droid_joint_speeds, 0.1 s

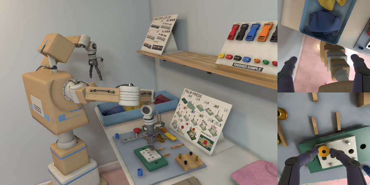R joints 102 76 -119 107 -72 -3 -114, 296 -484 823, 0 0 -100, -58 -81 0, 22, tips 0 -19 145, 0 20 146. L joints 144 11 -117 90 -78 51 -109, 377 160 1132, 0 0 -100, 0 -100 0, 126, tips 0 75 146, 0 -74 147. Torso joints 479. Base. Camera -433 -1287 1497, 61 73 -30, 74 -67 -10

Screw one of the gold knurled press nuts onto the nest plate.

[-0.04, -0.02, -0.01, -0.02, 0.04, -0.01, -0.01, 0.94, 0.000, 0.000, 0.000, 0.000, 0.000, 0.000, 0.00, -0.01, 0.00, -0.01, 0.00, 0.00, 0.00, 0.00, 0.000, 0.000, 0.000, 0.000, 0.000, 0.000, 0.000, 0.000, 0.000, 0.00]
